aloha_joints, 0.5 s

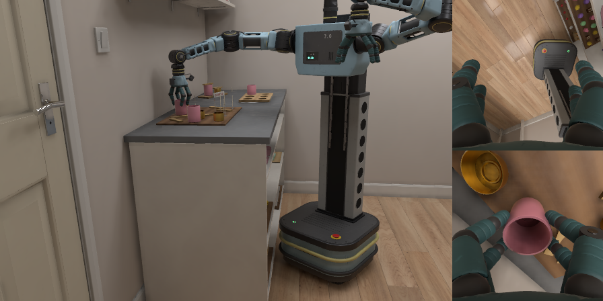R joints 102 66 -120 58 -76 77 80, 494 -557 890, 0 0 -100, 0 100 0, 40, tips 19 -28 131, 19 28 131, -19 29 131, -19 -29 131. L joints 144 75 -116 124 -64 104 -41, 350 289 1095, 0 0 -100, 0 -100 0, 112, tips 19 66 131, 19 -66 131, -19 -66 131, -19 66 131. Torso joints 672. Base. Camera 1669 961 1171, -67 -69 -27, -71 70 -4
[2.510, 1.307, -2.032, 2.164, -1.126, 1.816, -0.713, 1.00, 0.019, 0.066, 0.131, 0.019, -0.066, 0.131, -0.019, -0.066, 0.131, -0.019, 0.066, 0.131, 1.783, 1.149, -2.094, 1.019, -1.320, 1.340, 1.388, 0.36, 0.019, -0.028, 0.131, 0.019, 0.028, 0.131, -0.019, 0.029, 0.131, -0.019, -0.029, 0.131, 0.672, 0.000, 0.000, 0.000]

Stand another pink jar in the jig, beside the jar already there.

[2.510, 1.309, -2.032, 2.165, -1.126, 1.816, -0.713, 1.00, 0.019, 0.066, 0.131, 0.019, -0.066, 0.131, -0.019, -0.066, 0.131, -0.019, 0.066, 0.131, 1.937, 1.193, -2.056, 1.067, -1.386, 1.511, 1.407, 0.22, 0.019, -0.018, 0.129, 0.019, 0.013, 0.127, -0.019, 0.012, 0.126, -0.019, -0.013, 0.127, 0.672, 0.000, 0.000, 0.000]
